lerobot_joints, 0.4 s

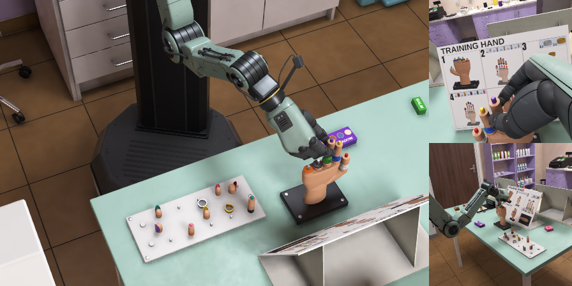R joints -40 19 106 16 -72 43, 516 503 228, -18 68 -71, 97 26 0, 3, tips 20 41 148, 22 73 150, 8 54 76, -13 52 68. Torso joints 669. Base. Camera 1562 367 1562, -60 -8 -79, -14 99 1
{"j1.pos": -39.7, "j2.pos": 19.2, "j3.pos": 105.8, "j4.pos": 16.0, "j5.pos": -71.5, "j6.pos": 43.0, "grip.pos": 3, "thumb_x.pos": 19.7, "thumb_y.pos": 41.3, "thumb_z.pos": 148.2, "index_x.pos": 21.6, "index_y.pos": 73.2, "index_z.pos": 149.7, "middle_x.pos": 8.2, "middle_y.pos": 54.3, "middle_z.pos": 76.0, "ring_x.pos": -13.4, "ring_y.pos": 52.1, "ring_z.pos": 67.8, "t1.pos": 669.1, "forward.pos": 0.0, "left.pos": 0.0, "turn_left.pos": 0.0}

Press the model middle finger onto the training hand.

{"j1.pos": -39.6, "j2.pos": 18.7, "j3.pos": 105.3, "j4.pos": 16.1, "j5.pos": -70.6, "j6.pos": 42.7, "grip.pos": 0, "thumb_x.pos": 22.7, "thumb_y.pos": 61.3, "thumb_z.pos": 141.2, "index_x.pos": 24.3, "index_y.pos": 53.1, "index_z.pos": 142.6, "middle_x.pos": 8.1, "middle_y.pos": 53.4, "middle_z.pos": 76.5, "ring_x.pos": -13.4, "ring_y.pos": 52.2, "ring_z.pos": 67.8, "t1.pos": 669.1, "forward.pos": 0.0, "left.pos": 0.0, "turn_left.pos": 0.0}
